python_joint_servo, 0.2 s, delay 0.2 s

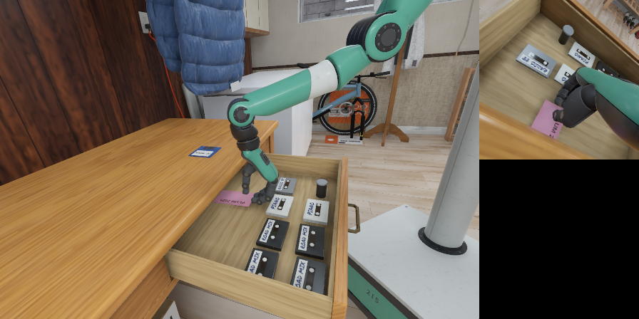R joints 19 33 40 5 -82 -154, 628 -206 33, 32 -33 -89, -62 64 -45, 16, tips 21 39 153, 29 75 154, 6 76 154. Camera 875 359 434, -32 -85 -41, -92 39 -9
arm.servo_j([0.333, 0.574, 0.703, 0.082, -1.432, -2.686])
arm.gripper.move(0.016)
arm.move_thumb(0.021, 0.039, 0.153)
arm.move_index(0.029, 0.075, 0.154)
arm.move_middle(0.006, 0.076, 0.154)

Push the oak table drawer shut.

arm.servo_j([0.306, 0.427, 1.052, 0.083, -1.628, -2.646])
arm.gripper.move(0.029)
arm.move_thumb(0.021, 0.032, 0.154)
arm.move_index(0.029, 0.083, 0.155)
arm.move_middle(0.006, 0.083, 0.155)
